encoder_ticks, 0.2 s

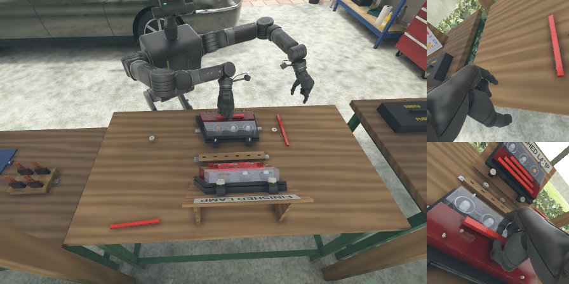R joints 113 -2 -98 93 66 -107 120, 501 54 73, 11 -10 -99, 85 -50 14, 1, tips 17 35 106, 20 57 107, 6 45 63, -10 43 56, -22 42 51. L joints 128 72 -118 88 88 -53 18, 573 463 73, 0 0 -100, -100 -1 0, 47, tips 15 -5 125, 15 -89 126, 6 -43 74, -10 -40 66, -21 -39 60. Torso joints 176. Base. Camera 1078 -396 783, -54 34 -77, 54 84 -1
3335,2022,928,3106,2794,832,3418,1,17,35,106,20,57,107,6,45,63,-10,43,56,-22,42,51,3504,2866,703,3050,3044,1442,2255,47,15,-5,125,15,-89,126,6,-43,74,-10,-40,66,-21,-39,60,176,0,0,2048

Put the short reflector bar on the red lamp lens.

3334,2014,924,3093,2800,827,3405,0,18,40,104,21,50,103,6,45,63,-10,44,55,-21,41,51,3504,2866,703,3051,3044,1442,2254,47,15,-5,125,15,-89,126,6,-44,74,-10,-40,66,-21,-39,60,176,0,0,2048
